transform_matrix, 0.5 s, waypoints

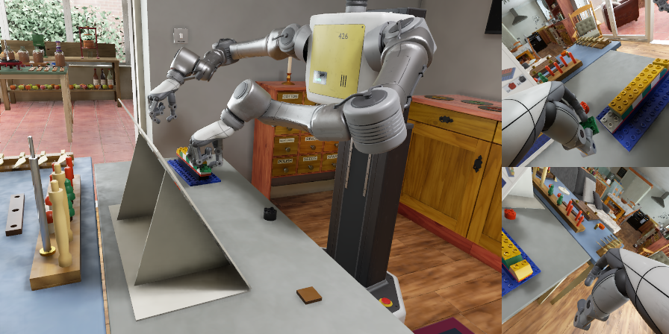R 548 -380 114, 0 0 -100, 98 20 0, 15, tips 16 29 122, 18 72 123, 7 47 80, -11 44 71. L 558 -19 64, -6 -14 -99, -93 37 0, 5, tips 17 -35 123, 19 -66 124, 7 -48 71, -11 -45 63. Base. Camera 985 863 414, -52 -79 -33, -85 53 5
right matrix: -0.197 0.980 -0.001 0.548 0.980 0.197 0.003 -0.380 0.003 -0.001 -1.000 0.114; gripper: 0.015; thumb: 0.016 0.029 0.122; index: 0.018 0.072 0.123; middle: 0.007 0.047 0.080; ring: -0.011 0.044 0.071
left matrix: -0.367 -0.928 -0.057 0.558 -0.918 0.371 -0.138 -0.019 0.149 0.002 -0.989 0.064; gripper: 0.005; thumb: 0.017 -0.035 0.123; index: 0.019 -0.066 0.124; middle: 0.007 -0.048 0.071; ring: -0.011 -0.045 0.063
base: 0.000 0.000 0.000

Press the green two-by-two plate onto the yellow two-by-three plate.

right matrix: -0.198 0.980 -0.001 0.549 0.980 0.198 0.004 -0.380 0.004 -0.001 -1.000 0.114
left matrix: -0.096 -0.995 -0.015 0.543 -0.984 0.097 -0.148 -0.087 0.149 0.001 -0.989 0.087; gripper: 0.000; thumb: 0.018 -0.047 0.118; index: 0.021 -0.053 0.118; middle: 0.007 -0.049 0.068; ring: -0.011 -0.046 0.061
